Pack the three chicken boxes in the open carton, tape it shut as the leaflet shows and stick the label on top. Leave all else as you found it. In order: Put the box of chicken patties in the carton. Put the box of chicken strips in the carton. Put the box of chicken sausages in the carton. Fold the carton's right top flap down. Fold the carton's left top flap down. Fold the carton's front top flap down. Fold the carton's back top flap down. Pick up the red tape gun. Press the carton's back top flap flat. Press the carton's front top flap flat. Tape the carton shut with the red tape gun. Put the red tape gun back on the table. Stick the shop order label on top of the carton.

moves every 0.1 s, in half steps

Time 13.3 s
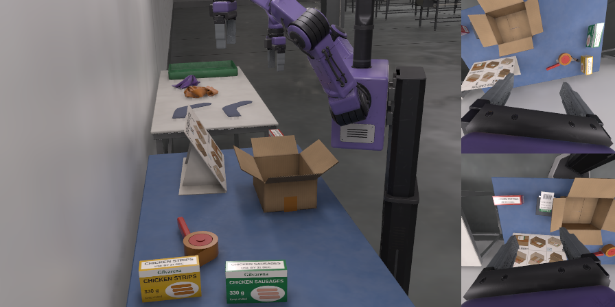C520 R543594751500600499535500406084e610568792 L495551636500600500471500404094e552535589

R506576551502456499500
R506574551502456499500
R506574549500456500500
R506574549500456500500
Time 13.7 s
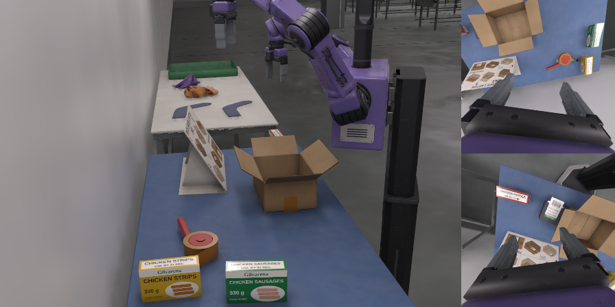C520 R544607760500600500558500419084e614579796 L495551636500600500471500404094e552535588

R505574552500454500500
R505574552500454500500
R505574552500454500500
R506574551500456500500
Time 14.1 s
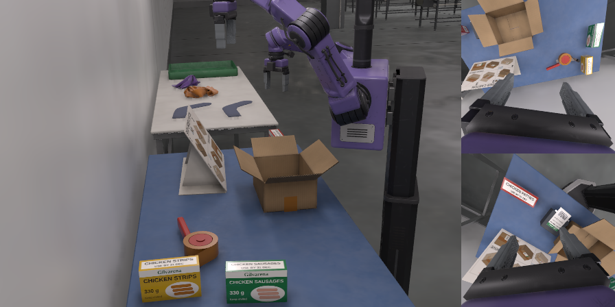C520 R544620769500600499578500437084e619586798 L495551636500600500471500404094e552535588

R506576551502456499500
R506576551503454501500
R506576551501454502500
R506574551501454502500
